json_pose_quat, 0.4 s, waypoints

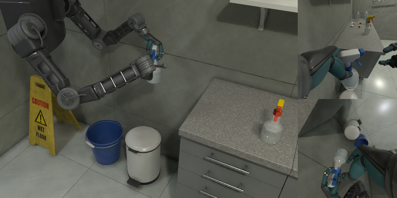R 561 -68 1041, 4 100 -1, -15 0 -99, 23, tips 15 21 125, 15 73 125, 7 44 74, -10 41 66. L 564 58 1014, -1 -45 -89, -99 -9 6, 22, tips 16 -29 124, 21 -65 125, 5 -68 125, -12 -61 122. Base. Camera 685 -1329 1759, -9 80 -59, 99 10 -1
{"right": {"position": [0.561, -0.068, 1.041], "rotation": [0.703, -0.707, 0.067, 0.041], "gripper": 0.023, "thumb": [0.015, 0.021, 0.125], "index": [0.015, 0.073, 0.125], "middle": [0.007, 0.044, 0.074], "ring": [-0.010, 0.041, 0.066]}, "left": {"position": [0.564, 0.058, 1.014], "rotation": [0.176, 0.724, -0.649, 0.154], "gripper": 0.022, "thumb": [0.016, -0.029, 0.124], "index": [0.021, -0.065, 0.125], "middle": [0.005, -0.068, 0.125], "ring": [-0.012, -0.061, 0.122]}, "base": [0.000, 0.000, 0.000]}

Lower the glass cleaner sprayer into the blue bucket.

{"right": {"thumb": [0.015, 0.020, 0.125], "middle": [0.007, 0.043, 0.074], "ring": [-0.010, 0.041, 0.065]}, "left": {"position": [0.544, 0.068, 0.974], "rotation": [0.173, 0.724, -0.650, 0.152], "gripper": 0.007, "thumb": [0.018, -0.054, 0.115], "index": [0.021, -0.049, 0.120], "middle": [0.005, -0.057, 0.121]}}
